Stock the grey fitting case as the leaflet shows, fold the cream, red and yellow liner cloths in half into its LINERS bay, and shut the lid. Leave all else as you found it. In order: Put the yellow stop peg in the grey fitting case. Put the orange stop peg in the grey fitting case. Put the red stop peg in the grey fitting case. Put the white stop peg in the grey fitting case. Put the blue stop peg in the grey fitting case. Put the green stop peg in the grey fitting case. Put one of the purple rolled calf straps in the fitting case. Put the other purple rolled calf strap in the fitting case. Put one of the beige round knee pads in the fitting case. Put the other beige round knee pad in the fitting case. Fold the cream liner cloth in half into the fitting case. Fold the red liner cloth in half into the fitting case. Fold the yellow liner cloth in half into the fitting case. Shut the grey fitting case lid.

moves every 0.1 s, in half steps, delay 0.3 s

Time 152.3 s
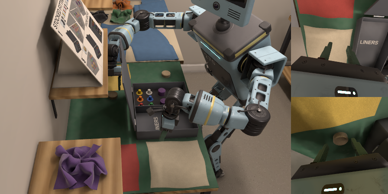C542 R461772559505589455599500510072e500711649 L523748462483598501507500600046e607703444

R502518490
R502508493
hold
R500500500
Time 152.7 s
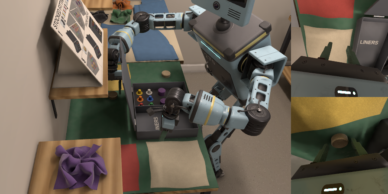C542 R462777556505589455599500510072e499712646 L523748462483598501507500600046e607703444

hold
hold
R500500500500500500495
hold
R500500500500500500495
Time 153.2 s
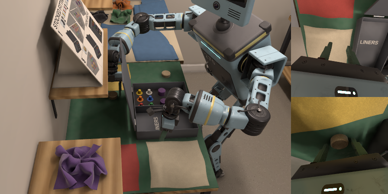C542 R462778555505589455599500510072e499713645 L523748462483598501507500600046e607703444

hold
R500500500500500500495
hold
R500500500500500500495
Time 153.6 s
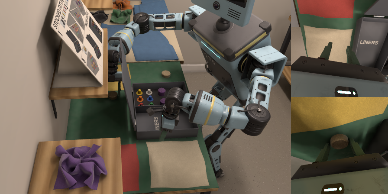C542 R462778555505589455599500510063e499713645 L523748462483598501507500600046e607703444

hold
R500500500500500500495
hold
R500500500500500500495
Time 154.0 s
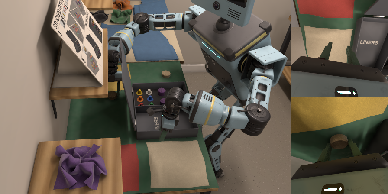C542 R462778555505589455599500510053e499713645 L523748462483598501507500600046e607703444

hold
hold
R500500500500500500504
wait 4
R497482513
R496466527
R495466541
R498478551
R499484561
R502486568
